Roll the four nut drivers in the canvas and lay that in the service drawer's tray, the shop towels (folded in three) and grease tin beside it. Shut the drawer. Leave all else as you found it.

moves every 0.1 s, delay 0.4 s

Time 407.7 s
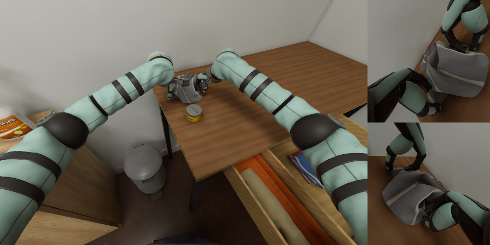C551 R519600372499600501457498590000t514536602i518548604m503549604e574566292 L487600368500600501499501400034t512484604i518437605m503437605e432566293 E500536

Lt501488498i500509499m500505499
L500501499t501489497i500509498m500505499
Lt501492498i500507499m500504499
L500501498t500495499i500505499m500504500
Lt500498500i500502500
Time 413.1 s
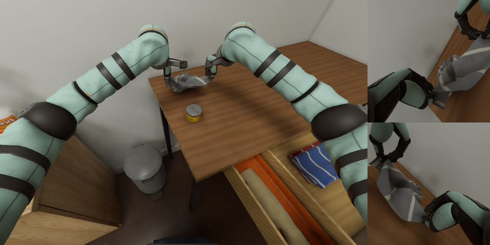C551 R527579370498600509476491597000t514536602i518548604m503549604e582557291 L484579368500600510500510400000t514466603i518453605m504453605e429558294 E500536

R508480496504506500500 L501481498504500500500
R507482497503505500500 L501482498504500500500
R506484497503505501500 L501484498503500500500
R504488497502504501500 L501488498502500500500
R503491498501502500500 L501491498502500500500
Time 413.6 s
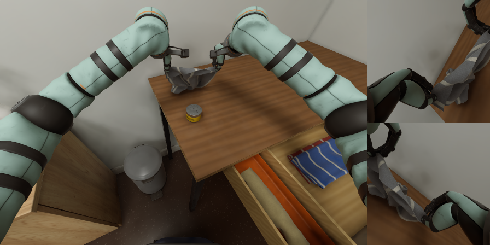C551 R531569369499599516487484598000t514536602i518548604m503549604e586553290 L485568368500599516500516401000t514466603i518453605m504453605e429554294 E500536

R501494498501501500500 L500494499
hold
R500498499
hold
hold
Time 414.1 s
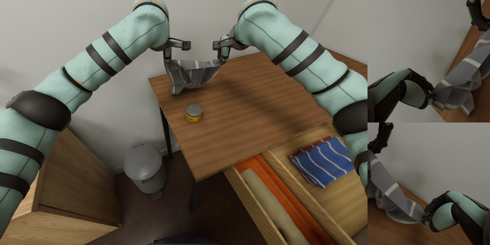C551 R534563368499598520493480598000t514536602i518548604m503549604e587551289 L486563368500598521500521402000t514466603i518453605m504453605e429552295 E500536

hold
hold
hold
hold
R500495499501500500500 L500495498501500500500
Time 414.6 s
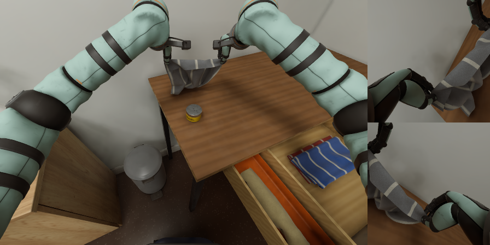C551 R534563369499598520493480598000t514536602i518548604m503549604e587551289 L486563368500598520500520402000t514466603i518453605m504453605e429552295 E500536

R501491499503501500500 L500490499503500500500
R501485498504501500500 L501484500504500500500
R501479499505501500500 L502479500505500500500
R501475500506501500500 L502475500507500500500e502488501
R502472499507501500500 L502472500508500500500
R502469499508501500500 L502470500508500500500
R502469500508501501500 L503469500508500500500
R502471500508501501500 L503471500507500500500
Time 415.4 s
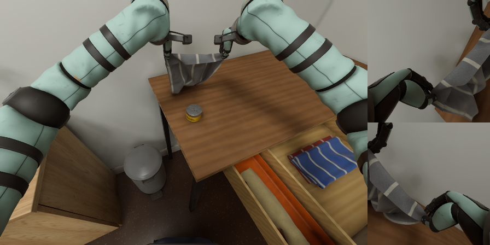C551 R535556369499596527495473596000t514536602i518548604m503549604e588548289 L487556368500596527500527404000t514466603i518453605m504453605e429548295 E500536

R502473499507501500500 L503473500506500500500
R502474499506501500500 L502474499506500500500
R502474499506501500500 L502474499506500500500
R502473498506501500500e499489500 L503473498506500500500
R503472497506501500500e500488499 L503473498506500500500
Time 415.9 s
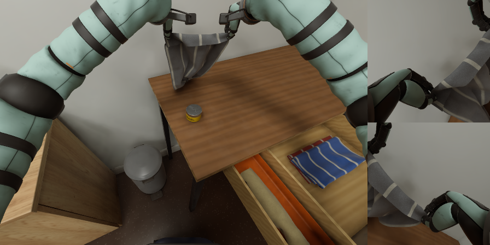C551 R536541370499592540497460592000t514536602i518548604m503549604e589543289 L488540370500592540500540408000t514466603i518453605m504453605e431541295 E500536

R503472497505501500500 L503472498506500500500
R503472497505501500500 L503472498506500500500
R503474497505501500500 L503473497505500500500
R503475497505501500500 L503476497505500499500
R502479498504501500500 L502479498504500499500
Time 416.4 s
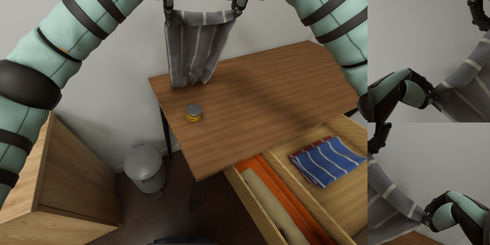C551 R537526370500587550499450587000t514536602i518548604m503548604e589537288 L490526370500587550500550413000t514466603i518453605m504453605e434535295 E500536

R502482498504500500500 L502482498504500500500
R501486498503500500500 L501486497
R501491498 L501491498502500500500
R500495498 L500495498
R499497498501500500500 Le498497499
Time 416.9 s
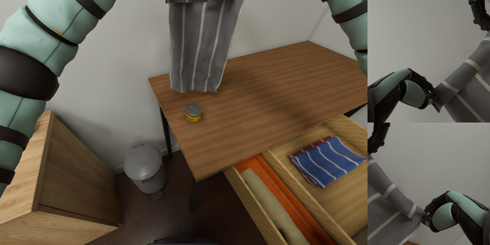C551 R539514370501583556500444583000t514536602i518548604m503548604e588532288 L492513370500582557500557418000t514466603i518453605m504453605e437530294 E500536

hold
hold
hold
hold
hold
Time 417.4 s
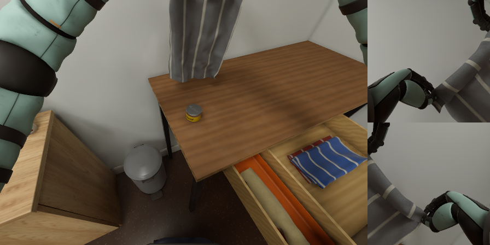C551 R540511370501581559500441581000t514536602i518548604m503548604e588532288 L492510370500581559500559419000t514466603i518453605m504453605e436528293 E500536

L498499499
hold
L499498498
hold
hold
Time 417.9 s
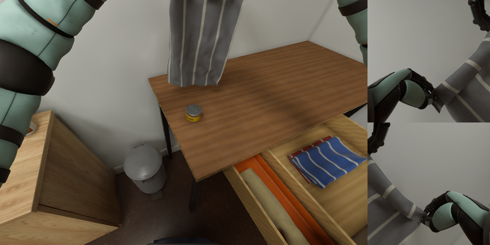C551 R540511370501581559500441581000t514536602i518548604m503548604e588532288 L492511370500581559500559419000t514466603i518453605m504453605e436528294 E500536

hold
hold
hold
hold
hold
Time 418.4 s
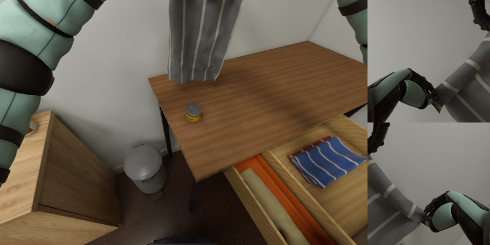C551 R540511370501581559500441581000t514536602i518548604m503548604e588532288 L492511370500581559500559419000t514466603i518453605m504453605e436528294 E500536

hold
hold
hold
hold
hold
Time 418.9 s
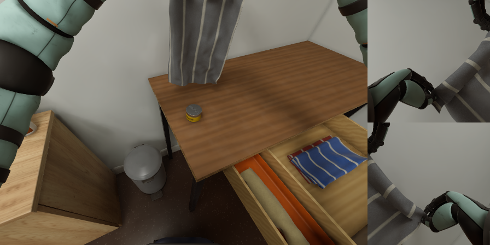C551 R540511370501581559500441581000t514536602i518548604m503548604e588532288 L492511370500581559500559419000t514466603i518453605m504453605e436528294 E500536

hold
hold
hold
hold
hold
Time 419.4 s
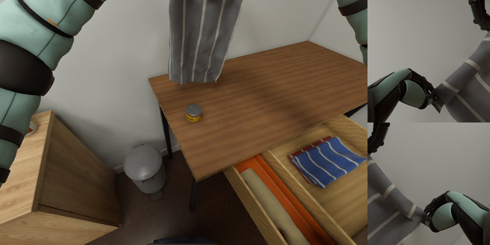C551 R540511370501581559500441581000t514536602i518548604m503548604e588532288 L492511370500581559500559419000t514466603i518453605m504453605e436528294 E500536

hold
hold
hold
B502501491
B505502475
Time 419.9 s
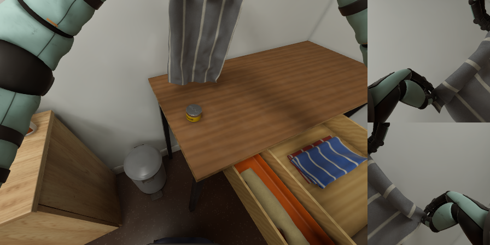C551 R540511370501581559500441581000t514536602i518548604m503548604e588532288 L492511370500581559500559419000t514466603i518453605m504453605e436528294 E500536

B508504459
B510505447
B511505439
Ri499496499 B511505439
L500498497500500500500 B510505445
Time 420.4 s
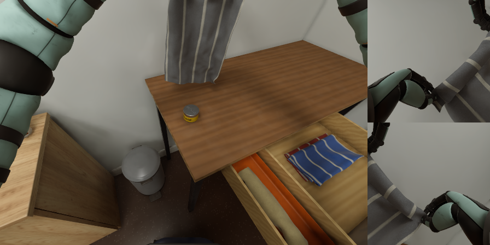C551 R540511370501581559500441581000t514536602i518548604m503548604e590532287 L492510370500581559500559419000t514466603i518453605m504453605e438528296 E500536

L499498497 B508504457
Rt501506498m501498500 B505502474
hold
Ri500495498
Rm500498499
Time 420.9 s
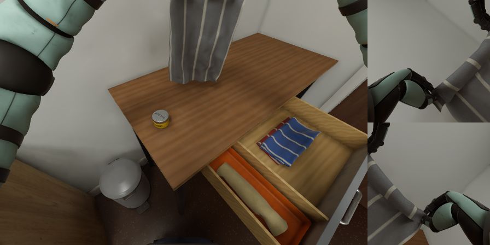C551 R540511370500581559500441581000t513536602i517548604m503548603e589532287 L492511370500581559500559419000t514466603i518453605m504453605e437528294 E500536

hold
hold
L500499499
hold
hold
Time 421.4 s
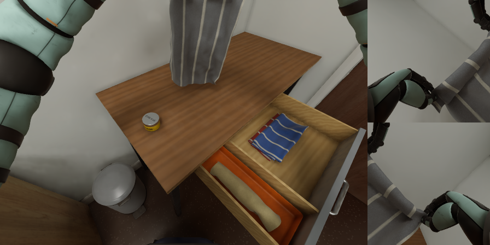C551 R540511370501581559500441581000t513536602i517548604m504548604e588532288 L492511370500581559500559419000t514466603i518453605m504453605e436528294 E500536

hold
hold
hold
hold
hold
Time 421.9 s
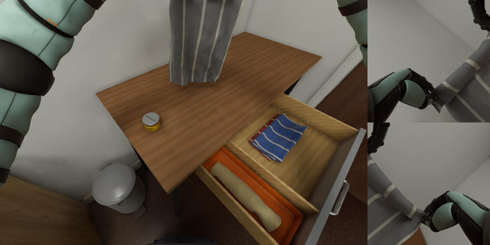C551 R540511370501581559500441581000t513536602i517548604m504548604e588532288 L492511370500581559500559419000t514466603i518453605m504453605e436528294 E500536

hold
hold
hold
hold
hold
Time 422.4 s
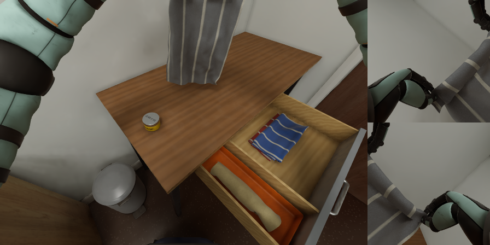C551 R540511370501581559500441581000t513536602i517548604m504548604e588532288 L492511370500581559500559419000t514466603i518453605m504453605e436528294 E500536

hold
hold
hold
hold
hold
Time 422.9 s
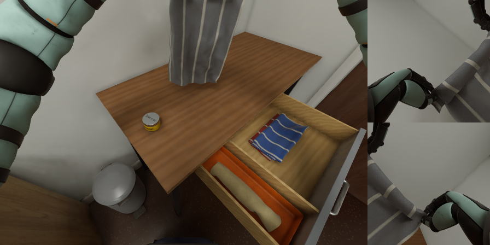C551 R540511370501581559500441581000t513536602i517548604m504548604e588532288 L492511370500581559500559419000t514466603i518453605m504453605e436528294 E500536

hold
hold
hold
hold
hold
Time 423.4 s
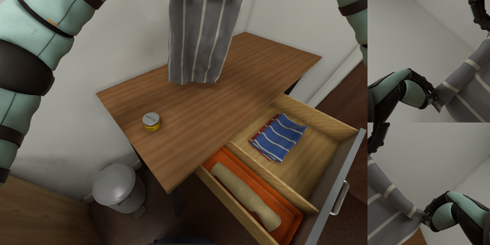C551 R540511370501581559500441581000t513536602i517548604m504548604e588532288 L492511370500581559500559419000t514466603i518453605m504453605e436528294 E500536

hold
hold
hold
hold
hold
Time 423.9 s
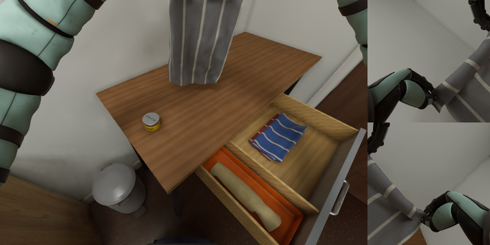C551 R540511370501581559500441581000t513536602i517548604m504548604e588532288 L492511370500581559500559419000t514466603i518453605m504453605e436528294 E500536

hold
hold
hold
hold
R499499502501500500500 L499499502501500500500
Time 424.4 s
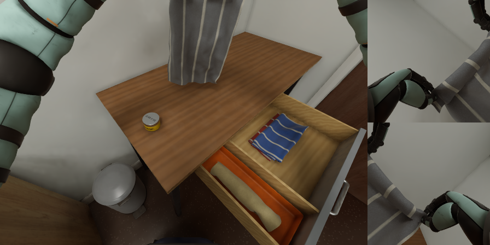C551 R540511370501581559500441581000t513536602i517548604m504548604e588532288 L492511370500581559500559419000t514466603i518453605m504453605e436528294 E500536

R499499507502500500500 L499499507502500500500
R499500514503500500500 L499500514503500500500
R499500519504500500500 L499500518504500500500
R498500521505500500500 L499501521504500500500
R498500521505500500500 L499501522505501500500
R499501520505500500500 L499500520505501500500
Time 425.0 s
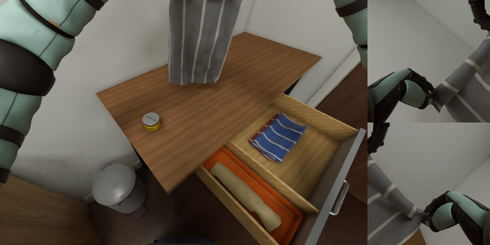C551 R539511372501580560500440580000t513536602i517548604m504548604e586532289 L492511373500580560500560420000t514466603i518453605m504453605e437528294 E500536

R499501518504500500500 L499501517504500499500
R499502514504500500500 L499502514504500499500
R499503512 L499502512503500500500
R500504511503500500500 L499503511503500500500
R499504510503500500500 L499505510503500500500
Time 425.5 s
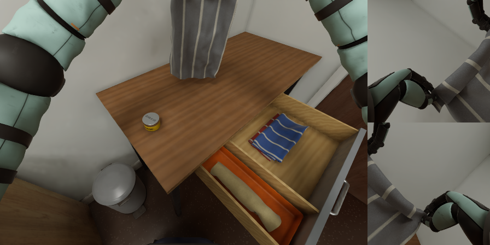C551 R539512385501575566500434575000t514536602i518548604m504548604e581533291 L492512385500575566499566425000t514466603i518453605m504453605e442528294 E500536

R499506509502500500500 L500507509502500500500
R500507508502500500500 L499507507502500500500
R500507505 L499507504
R499507502501500500500 L500507502
R499507498 L499507498
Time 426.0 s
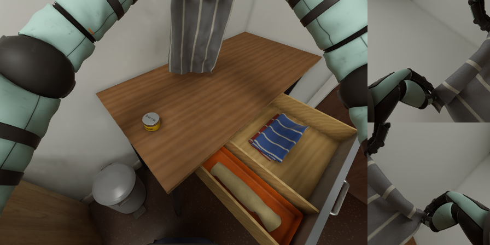C551 R539515392500572569500431572000t514536602i518548604m504548604e577535292 L492515393500572569500569428000t514466603i518453605m504453605e446529294 E500536

R500508494 L499508494
R500508491 L499509490
R499509488 L499509488
R499510486499500500500 L499511487499500500500e489508501
R500511486498500500500 L499511486
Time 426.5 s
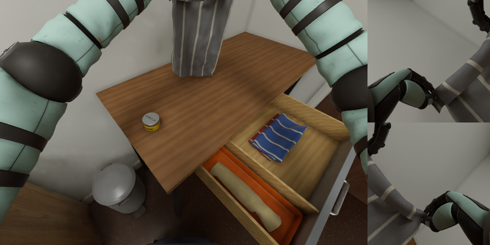C551 R539520395500571571500429571000t514536602i518548604m504548604e578538292 L492520395500571570499570429000t514466603i518453605m504453605e445532294 E500536

R500511486e510507497 L499511485498500500500
R499512486498500500500 L499512485
R499514485 L499513485498500500500
R499513484498500500500 L499514484498500500500
R499514482497500500500 L500514482498500500500
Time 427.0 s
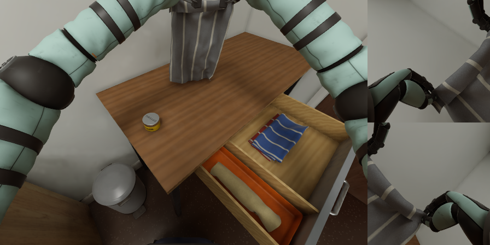C551 R539526389500572570500430572000t514536602i518548604m504548604e585544290 L492526389500572570499570428000t514466603i518453605m504453605e438538295 E500536

R500514481 L500514482497500500500
R500514481498500500500 L499514481497500500500
R499515481497500500500 L499515481497500500500
R499515481496500500500 L499515481497500500500e492509499
R500515481497500500500 L499515481497500500500
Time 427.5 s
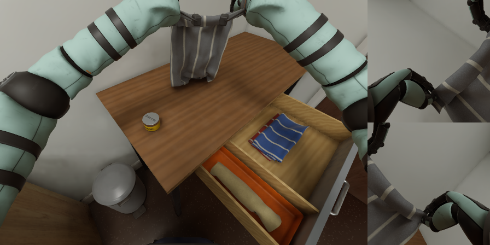C551 R539535380500574567500433574000t514536602i518548604m504548604e591549288 L492535380500574567499567426000t514466603i518453605m504453605e432545295 E500536

R499515481497500500500e509506494 L500515480497500500500
R499515481497500500500 L500515481497500500500
R500515481497500500500 L499516481497500500500
R500516481496500500500 L499516481497500500500
R499515481496500500500 L500516481496500500500
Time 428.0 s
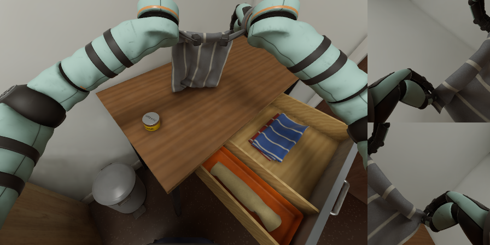C551 R539545369500577563501437577000t514536602i518548604m504548604e596554285 L492545369500578563499563422000t514466603i518453605m504453605e427551294 E500536

R499516480497500500500 L500516480496500500500
R500517480497500499500 L499516480497500500500
R499516480496500499500 L499516480497500500500
R499516480496500500500 L500517480496499500500e497511497
R499516480497500500500 L500517480496499500500
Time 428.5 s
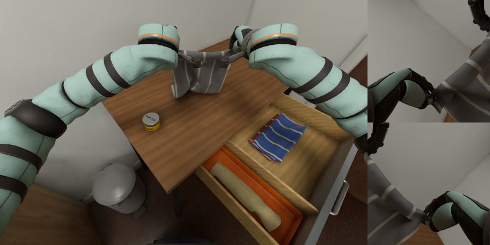C551 R539553360500581559501441581000t514536602i518548604m504548604e601559281 L492554360501581559499559419000t514466603i518453605m504453605e424559293 E500536

R500516480497500500500 L500516480497500500500
R500516481496500500500 L499516481497500500500
R499516481496500500500 L499516481496500500500
R499515482497500500500e504505495 L500516481496500500500
R499516481497500500500 L500516481497500501500
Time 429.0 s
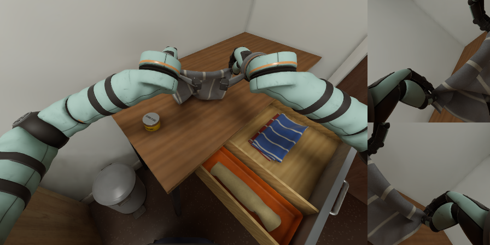C551 R539564349500584555500445584000t514536602i518548604m504548604e604564277 L492564350501584554500554416000t514466603i518453605m504453605e422566291 E500536

R499517480496500500500 L500516481496500501500e499511496
R500517480496500500500 L500517480496500500500e499512495
R500518479496500500500 L499518479496500500500e499515494
R499518479495500500500 L499519478496500500500e500517493
R499518479495500499500 L499519479496500500500e501517492
